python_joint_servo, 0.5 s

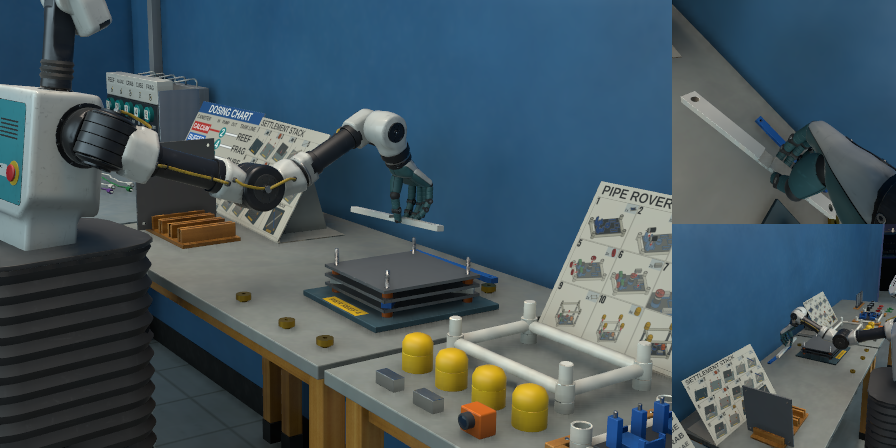R joints 71 9 53 10 -86 -8, 714 -304 124, -11 1 -99, 99 7 -11, 15, tips 16 29 125, 21 60 125, 4 58 126, -13 57 122, -27 55 109. Torso joints 240. Base. Camera -857 -1904 615, 63 74 -22, 76 -65 0
arm.servo_j([1.244, 0.152, 0.920, 0.171, -1.509, -0.147])
arm.gripper.move(0.015)
arm.move_thumb(0.016, 0.029, 0.125)
arm.move_index(0.021, 0.060, 0.125)
arm.move_middle(0.004, 0.058, 0.126)
arm.move_ring(-0.013, 0.057, 0.122)
arm.move_little(-0.027, 0.055, 0.109)
torso.move(0.240)
base.move(0.000, 0.000, 0.000)

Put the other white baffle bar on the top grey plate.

arm.servo_j([1.196, 0.475, 1.113, 0.648, -1.755, -0.480])
arm.gripper.move(0.001)
arm.move_thumb(0.015, 0.042, 0.121)
arm.move_index(0.021, 0.052, 0.123)
arm.move_middle(0.004, 0.055, 0.124)
arm.move_ring(-0.013, 0.056, 0.121)
